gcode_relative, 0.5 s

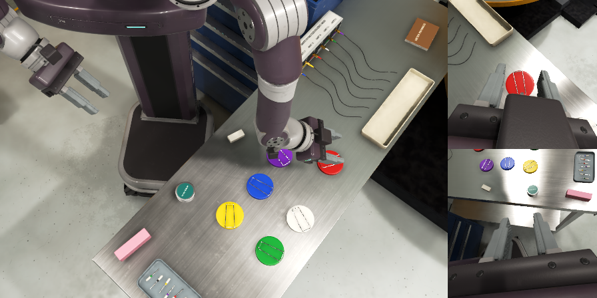R 326 12 260, 24 66 -71, 95 -32 2, 35. L 323 552 108, -14 77 -63, 99 8 -12, 51. Camera 728 307 953, -41 -3 -91, -8 100 1

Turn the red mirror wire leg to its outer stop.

T1 G91 G1 X0.4 Y0.1 Z-0.1
T2 G91 G1 X3.2 Y-13.0 Z-41.9 A-0.2 B-6.3 C16.2 S86.4
